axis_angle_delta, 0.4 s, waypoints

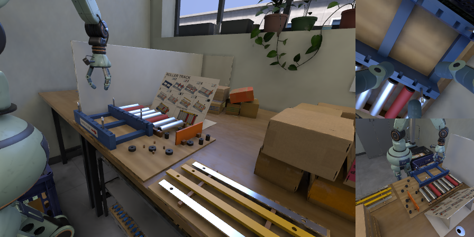R 375 240 957, -1 -1 -100, 0 100 -1, 56, tips 0 -36 146, 31 18 146, -31 18 146. Base. Camera 14 -581 1108, 71 62 -34, 67 -74 6

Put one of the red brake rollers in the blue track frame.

position: 12.8 4.1 -3.7; rotation: 0.51 -0.26 -0.82 0.6; thumb: 0.0 0.0 -0.1; index: 0.0 0.0 0.0; middle: 0.0 0.0 0.0
base: 0.0 0.0 0.0
